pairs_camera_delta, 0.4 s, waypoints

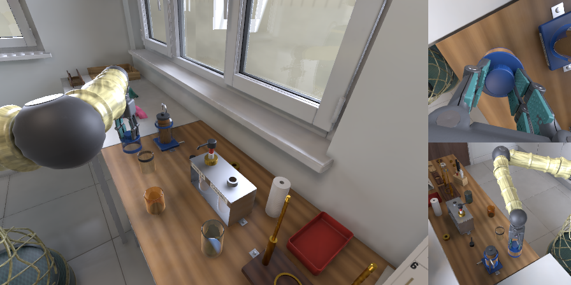R -360 -40 867, -3 83 56, 99 8 -6, 41. Camera 572, 4 -83 -56

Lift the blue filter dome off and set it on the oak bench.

position x=-2 y=+20 z=+13 rotation rx=-0.2 ry=+4.1 rz=+2.8 grip=-10
